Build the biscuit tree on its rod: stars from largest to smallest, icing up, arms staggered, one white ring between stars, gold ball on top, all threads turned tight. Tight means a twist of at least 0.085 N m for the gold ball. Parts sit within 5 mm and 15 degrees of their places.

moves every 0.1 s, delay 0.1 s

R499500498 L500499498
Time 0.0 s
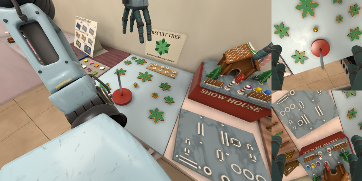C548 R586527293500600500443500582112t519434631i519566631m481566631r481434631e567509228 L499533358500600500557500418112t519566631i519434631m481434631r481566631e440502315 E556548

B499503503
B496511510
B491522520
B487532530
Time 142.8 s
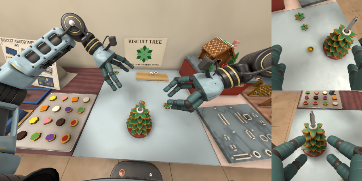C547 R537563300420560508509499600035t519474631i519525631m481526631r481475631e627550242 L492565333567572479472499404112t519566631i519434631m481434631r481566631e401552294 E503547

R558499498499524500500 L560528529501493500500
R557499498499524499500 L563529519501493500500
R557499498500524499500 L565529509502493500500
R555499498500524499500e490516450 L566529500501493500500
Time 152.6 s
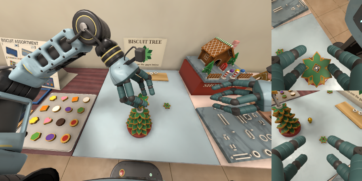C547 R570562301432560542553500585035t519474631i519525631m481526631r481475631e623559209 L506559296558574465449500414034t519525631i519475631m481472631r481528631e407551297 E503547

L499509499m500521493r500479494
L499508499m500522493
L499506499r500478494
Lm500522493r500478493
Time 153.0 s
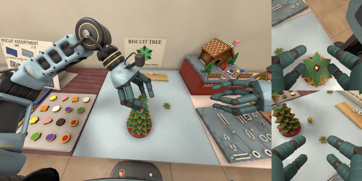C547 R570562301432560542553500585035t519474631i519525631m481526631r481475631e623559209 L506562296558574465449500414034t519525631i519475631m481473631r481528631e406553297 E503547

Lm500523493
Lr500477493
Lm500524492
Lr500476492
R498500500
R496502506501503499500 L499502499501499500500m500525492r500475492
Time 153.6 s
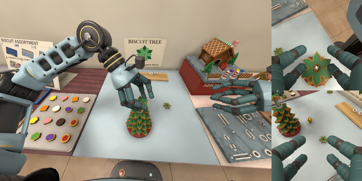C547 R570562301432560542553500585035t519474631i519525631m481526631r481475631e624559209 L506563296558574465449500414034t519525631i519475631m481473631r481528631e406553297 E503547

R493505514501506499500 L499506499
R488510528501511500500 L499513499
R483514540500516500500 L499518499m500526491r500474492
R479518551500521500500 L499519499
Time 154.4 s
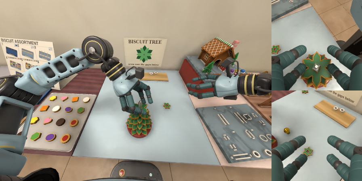C547 R559573329453562564581500559035t519474631i519526631m481526631r481475631e628553230 L506571296558574466449500414041t519529631i519472631m481472631r481527631e405557296 E503547

R473520561502525501500 Lt500511500m500512495r500488496
R473520561502525501500e486501578 Li500493500m500511496r500490496
R473520561502525500500e479502581 Lm500509497r500491497
R473521562502526500500e471502580 Lm500508498r500493498
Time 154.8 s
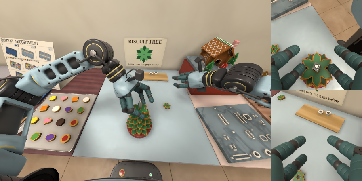C547 R553579346468561572592500540035t519474631i519526631m481526631r481475631e625553253 L506572296558574466449500414058t519537631i519463631m481472630r481528630e404557296 E503547

R473521562502526500500 Lm500506498r500494498
R473521562502526500500 Lm500504499r500496499
R473521562502526500500 Lm500503499r500498499
R473522561502526500500 Lm500501500r500499500
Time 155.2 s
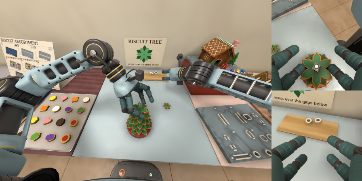C547 R544587368492561579599500511035t519474631i519526631m481526631r481475631e612555276 L506572296558574466450500414058t519537631i519463631m481471630r481529630e404557296 E503547

R473522561502526500500 Lm500499500r500501500
R473522561501525500500 Lm500498500r500502500
R474522561501525499500 Lm500497500r500503500
R475522560501525499500 Lm500496501r500505501
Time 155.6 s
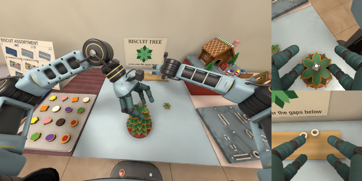C547 R537594388513561578599500484035t519474631i519526631m481526631r481475631e592558293 L506571295558574466449500414058t519537631i519463631m481469630r481531630e405557295 E503547

R476521556502524499500 Lm500494501r500506501
R480516545502520500500 Lr500505501
R485512532502514500500 Lm500496500
R492506518501509500500 Lr500502500
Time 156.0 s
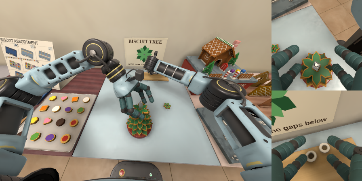C547 R531600402529560575593500464035t519474631i519526631m481526631r481475631e566561301 L506571295558574466449500414058t519537631i519463631m481463631r481536631e405557295 E503547

hold
R500500502
hold
hold
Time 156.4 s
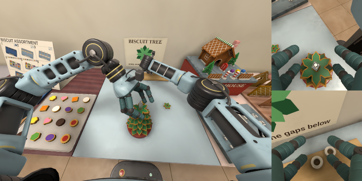C547 R531600403531560574592500462035t519474631i519526631m481526631r481475631e559561301 L506571295558574466449500414058t519537631i519463631m481463631r481537631e405557295 E503547

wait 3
R501499498 L501500499
R502499498 L502500499
hold
hold
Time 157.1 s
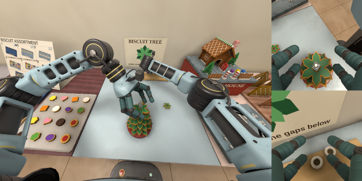C547 R531600403531560574592500462035t519474631i519526631m481526631r481475631e560561301 L506572295558574466449500414058t519537631i519463631m481463631r481537631e405557295 E503547

hold
hold
R500506498 L500492498
R500513498 L501481498500500501500e503489503
R500519498 L501463499e509479505
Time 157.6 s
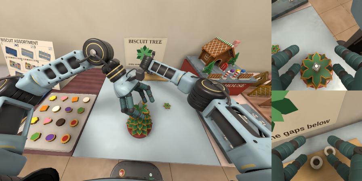C547 R531602403531560574592500462035t519474631i519526631m481526631r481475631e560562301 L506569295558574466450500414058t519537631i519463631m481463631r481537631e405556296 E503547

R500520498e494503500 L500449501e510474506
R500517498 L496445509499495500500
R501511498t500506500i500495500m500496500r500504500 L492452519499490499500t500495500i500505500m500505500r500495500
R501507499 L487473532499483498500t500496500m500506500r500494500
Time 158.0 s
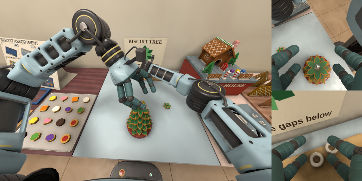C547 R531607403531560574592500462030t519477631i519523631m481524631r481476631e558563301 L505553299560574469455500411054t519535631i519465631m481465631r481536631e407548297 E503547

R501504499t500506500i500495500m500496500r500504500 L483495541499479498500t500496500i500504500m500504500r500496500
Rt500504500i500495500m500496500r500504500 L480512547500475497500t500496499i500506499m500506499r500494499
Rm500496500r500504500 L479521550500474497500t500499500i500501500m500501500r500499500
R501500499m500496500r500505500 L478525551500474498500
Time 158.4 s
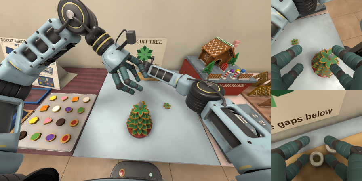C547 R531608404531560574592500462020t519482631i519518631m481521631r481479631e558563301 L499556314568572485479500402047t519532631i519469631m481469630r481531631e401550293 E503547

R501498499t500503499i500496499m500497499r500504499 L478526551500474498500e479510484
R501491498t500506498i500492497m500492498r500509497 L479526551500474498500r500501500e480509484
R501482496500498500500t500499500i500501500m500497500r500504500 L479525550501474498500i500499500m500499500e484508486
R498469488500493500500i500503501 L479525550501473498500e486508489
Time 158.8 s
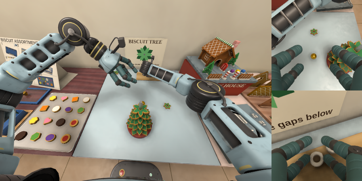C547 R531606403530560574593500462012t519486630i519514629m481519631r481481631e559562301 L493563328571570501503499400048t519532631i519468631m481468631r481532631e395553288 E503547

R496461477500487500500t500497501 L478525550501473498500e489507490
R494462467500482500500m500497500r500504500 L478525550501473498500
R492466460500478500500m500496500r500504499 L479526550501474498500
R491471456500476500500r500504499 L479526550502474498500
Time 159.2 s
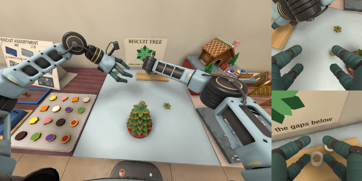C547 R528595395518560578597500477019t519483631i519518631m481519632r481481632e574556300 L486571345569569522530499405049t519532631i519468631m481468631r481532631e392555285 E503547

R490474454500475500500m500495499r500504499 L478525550502473498500
R490475454500474500500r500505499 L478525549502473498500
R489476454499474500500 L478525550502473498500
R489476454499474500500m500495498r500505498 L479525550503473498500
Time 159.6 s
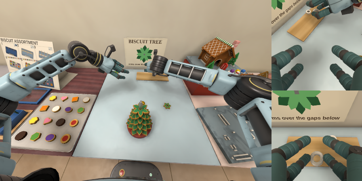C547 R524587380494560580600500508019t519483631i519518631m481519632r481481632e590553294 L477580363561567543559499419049t519532631i519468631m481468631r481532631e392557285 E503547

R489476454499474500500m500494498r500505498 L479525550503473498500
R489476454500473500500 L479525549503473499500
R489476454500473500500m500494498 L479525549503474499500
R489476454500473500500r500506498 L479525549503474499500
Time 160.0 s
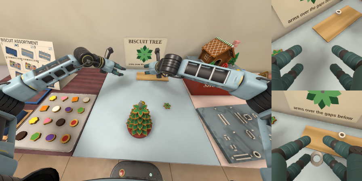C547 R521579366473560575594499535019t519483631i519518631m481519632r481481632e601550287 L470588379547565560579500438049t519532631i519468631m481468631r481532631e394560287 E503547

R489476454500474500500 L479525549503474499500
R489476454499474500500m500494498 L479525549503473499500
R488475454499474500500e520491479 L479525549503473499500e527508519
R488476454499473500500m500493498r500507498e518491480 L480524549503473499500e531508520
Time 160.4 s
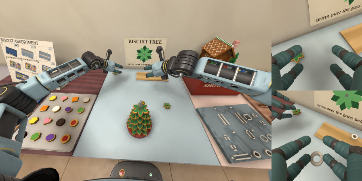C547 R517573354456560566583499556019t519483631i519518631m481518631r481481631e609548281 L463595393532563571591500459049t519532631i519468631m481468631r481532631e401562292 E503547

R488475455500473501500 L481523546503475500500
R488476455500473501500m500493497 L485519538503479500500
R488475455500473501500r500507497 L489514528503484500500
R488475454500473500500 L493508517502490500500
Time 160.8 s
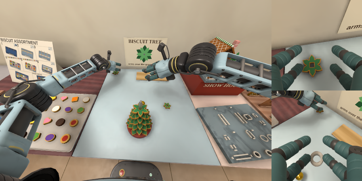C547 R513566340439560552564500577019t519483631i519518631m481518631r481481631e613546275 L457601406514561578598500482049t519532631i519468631m481468631r481532631e410564297 E503547

R488475454500473500500 L497504508
R488476454500473500500m500493498r500508498
R488476454500473500500
R488479454500473500500
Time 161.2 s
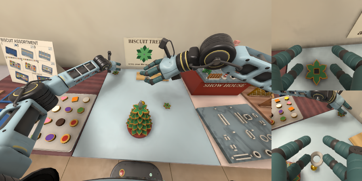C547 R510559326427560533541499591019t519483631i519518631m481518631r481482631e615546273 L456602409511560579599500486049t519532631i519468631m481468631r481532631e412565299 E503547

R488481454499473501500m500492498 L500499499
R488486453499473501500e498501503
R489490453499474501500
R489496453500474500500
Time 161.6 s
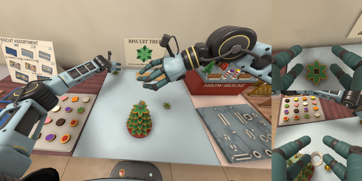C547 R506554311421560512514500599019t519483631i519518631m481518631r481482631e615546273 L457602409511560579599500486049t519532631i519468631m481468631r481532631e412565299 E503547

R490500455500475500500r500509497
R491503462500479500500
R493504471500484500500m500491498
R496503482500490500500
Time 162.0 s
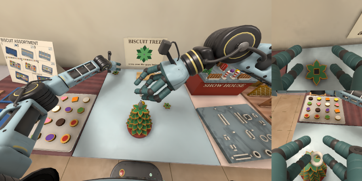C547 R504554299421560494491499600019t519483631i519518631m481518631r481482631e614548275 L456603409511560579599500486049t519532631i519468631m481468631r481532631e412565299 E503547

R498501490
Rm500491497
hold
hold
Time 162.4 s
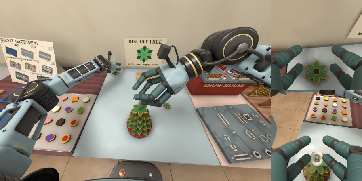C547 R503555296421560490487499599019t519483631i519518631m481518632r481482631e613548275 L457603409511560579599500486049t519532631i519468631m481468631r481532631e412565299 E503547

hold
Rm500491497
Rr500510497
R499500499
Rm500490496 L499499499
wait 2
R500500499
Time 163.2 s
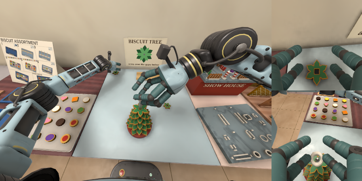C547 R503555296421560490487499599019t519483631i519518631m481518631r481482631e613549275 L456602409511560579599500486049t519532631i519468631m481468631r481532631e412565299 E503547

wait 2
R498503500499500500500
R497505500
R497509500
R498510499r500511497
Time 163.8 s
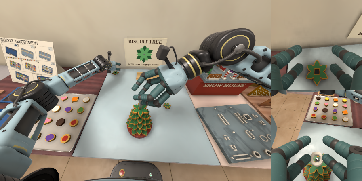C547 R503556297421560489487500599019t519483631i519518631m481518631r481482631e613549276 L456602409511560579599500486049t519532631i519468631m481468631r481532631e412565299 E503547

R499512499
R500512499
R500512499
R500510499
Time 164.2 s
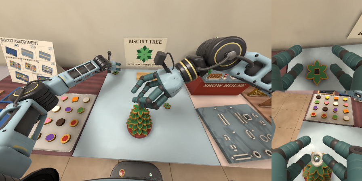C547 R502560297421560489487501599019t519483631i519518631m481518631r481482631e613551275 L456602409511560579599500486049t519532631i519468631m481468631r481532631e412565299 E503547

hold
hold
hold
hold
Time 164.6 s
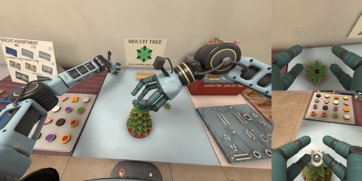C547 R502562297421560489487500599019t519483631i519518631m481518631r481482631e614551275 L456602409511560579599500486049t519532631i519468631m481468631r481532631e412565299 E503547

R500505498m500490497 L500505499
R500510498r500511496 L500512499
R500516498 L501517499
R500518499 L501519499
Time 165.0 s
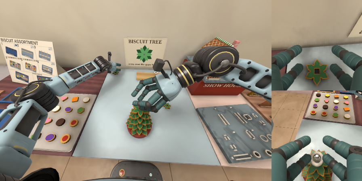C547 R502564296421560489487500599019t519483631i519518631m481518631r481482631e614552275 L456605409511560579599500486049t519532631i519468631m481468631r481532631e412566299 E503547

R500515499 L501516498
R500511499t500494500i500506500m500495497r500505497e500501498 L500512498t500495500i500505500m500505500r500495500
R500506499t500491500i500508500m500499497r500501497 L500507498
R500504499t500493500m500500498r500499498 L500504499t500495500i500505500r500495500
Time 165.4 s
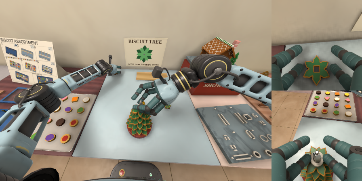C547 R502568296421560489487500599031t519476631i519523631m481519630r481481630e614553274 L457610409511560579599500486041t519528631i519471631m481471631r481529631e413568298 E503547

Rm500501498r500498498 L500502499t500495500i500505500m500504500r500495500
R500499499m500501499r500498499 L500501499500499500500t500496500i500505500m500504500r500495500
R501492499m500502500r500497500 Lt500497500m500504500r500495500
R504483500m500503501r500495502 Lt500497499i500505499m500504499r500495499
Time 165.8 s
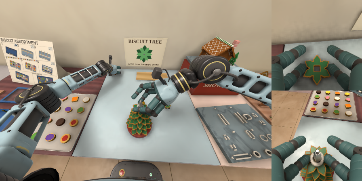C547 R502568297421560489487500599035t519475631i519526631m481521629r481479629e614553274 L457610409511560579599500487032t519524631i519476631m481474631r481528631e413568299 E503547

R521478502m500505502 L499500500t500494498i500509497m500510498r500489497
R541478506 L499498499t500491497i500514495m500516496r500483495
R555483515500503500500r500498501 L499491499m500515496
R559490525501507500500 L501481497500501500500t500505502i500493503m500501501r500496501
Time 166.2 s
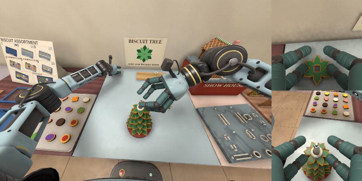C547 R514561300421560491488500599035t519474631i519526631m481525631r481475631e619552268 L456609409510560579599500487011t519515628i519488627m481476631r481526631e413568298 E503547

R548501540500514500500 L504467490501506500500i500489504
R533512552500519500500 L507458482500511500500m500502500
R521521561500523500500e501503500 L510459473500518500500m500504500r500495500
R514526566500526499500e498502507 L512466466500522500500m500505499r500495499
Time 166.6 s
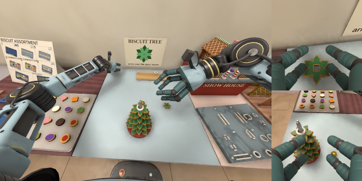C547 R525565316420560506508501600035t519474631i519526631m481525631r481474631e622554262 L459597403519560577597500475030t519523631i519477631m481474632r481526632e408564297 E503547

R512527568501527499500 L515472462500525500500r500494498
R512528568501527499500 L516476460500526500500m500506499
R512528568501528500500 L517478460500526500500r500494498
R511528568501528500500 L517479460500526500500m500507498r500493498
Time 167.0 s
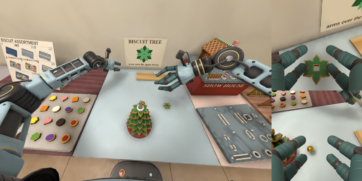C547 R528574338425560528535501594035t519474631i519526631m481525631r481474631e620555266 L464590392539560570587501451030t519523631i519477631m481474632r481525632e399561291 E503547

R511528568501528500500 L517479459500526499500m500508498
R511528568501528499500 L516479459500527499500r500493498
R511528568501528499500e481501528 L516479459500527499500m500508498r500492498
R510528569501528500500 L517479459500527500500m500509498
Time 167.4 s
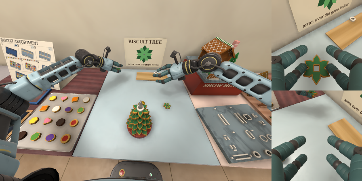C547 R532582360436561548560501580035t519474631i519526631m481525631r481474631e615557273 L470584379556560557571501429030t519523631i519477631m481474632r481525631e394560287 E503547

R510528569501527500500 L517479460500527500500
R511527569501527500500 L517478460500527500500m500510498r500491498
R511527568501528500500 L517479460499527500500
R511527568501528499500 L517479459499527500500m500511497r500490497
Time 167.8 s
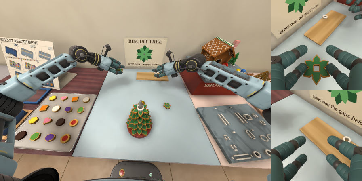C547 R535589379450561562578501563035t519474631i519526631m481525631r481474631e607558282 L475578368568560541551501414030t519523631i519477631m481475632r481525631e392560285 E503547

R510527567501528499500 L517479459500527499500
R510526564502526499500 L517479459500527499500m500511497e504497504
R508522553502522499500 L517480459500527500500m500511497r500489497e506497506
R506517539502517499500 L517479459500527500500m500512497e508496508
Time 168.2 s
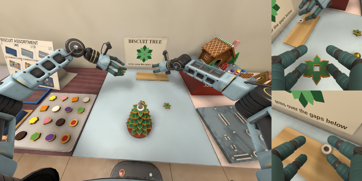C547 R538599401470561574593501537035t519474631i519526631m481525631r481474631e593560292 L481572354578560518522501403030t519523631i519477631m481475631r481525631e393559285 E503547

R504509523501511500500 L517479459499527500500r500488497e510495510
R502504511 L517478459499527500500
L517479459499526500500m500513496
L517480459500526500500r500487497
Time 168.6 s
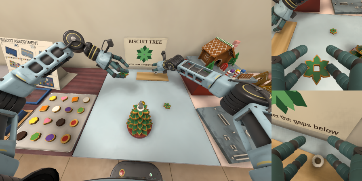C547 R539600405475560576595501531035t519474631i519526631m481525631r481474631e587561295 L486566343580561499498500400030t519523631i519477631m481475631r481525631e395558288 E503547

R500500500 L518479459500527500500
L517479460500527500500m500513496r500486497
L517479460500527500500
L517480460499526500500m500513496r500485496
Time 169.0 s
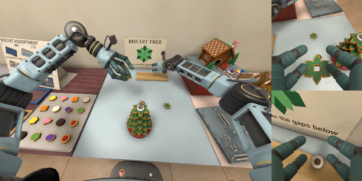C547 R539601406476560576595500530035t519474631i519526631m481525631r481474631e587561295 L491560331576561477471500404030t519523631i519477631m481475631r481526632e400557292 E503547

L517481459499526500500m500514496
L517483459499526500500r500484496
L517486459500526500500
L517489459500526499500r500484495
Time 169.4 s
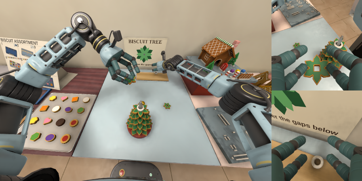C547 R539601406476560576595500530035t519474631i519526631m481525631r481474631e587561295 L496555318567561457446500416030t519523631i519477631m481475631r481525632e407555297 E503547

L517493459500526500500m500515496e527496514
L517496459500526500500r500483495e527498513
L517500459500526500500e528498512
L516503460499524500500m500516496r500483495
